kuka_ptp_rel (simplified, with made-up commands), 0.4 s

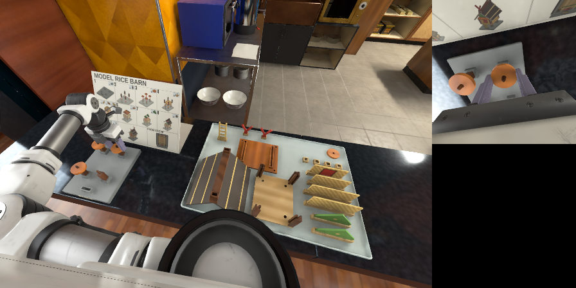R joints -93 90 94 80 90 86 17, 603 475 87, 1 1 -100, -8 -100 -1, 48. Torso joints 660. Base. Head 8 52. Camera 244 10 644, 61 9 -79, 14 -99 0

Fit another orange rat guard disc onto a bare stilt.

PTP_REL {A1 -0.06, A2 -0.01, A3 -0.01, A4 0.09, A5 0.01, A6 -0.03, A7 -0.04}
GRIP(68.4)
